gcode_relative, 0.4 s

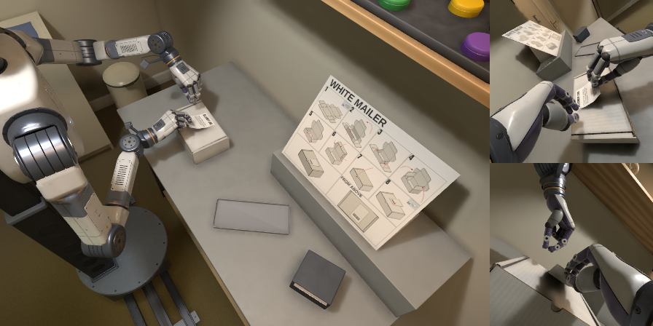R 470 -31 120, 82 -1 -58, 58 5 82, 0, tips 15 43 123, 24 54 125, 5 52 125, -10 43 56, -22 42 51. L 534 43 144, 4 -15 -99, -25 95 -15, 3, tips 15 -38 124, 23 -56 125, 6 -56 125, -10 -40 66, -22 -39 59. Base. Camera 187 -801 997, 33 46 -82, 82 -58 0

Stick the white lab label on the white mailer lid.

T1 G91 G1 X-5.6 Y0.5 Z-19.6
T2 G91 G1 X8.8 Y-58.9 Z-30.4 A0.8 B0.2 C-3.8 S3.1
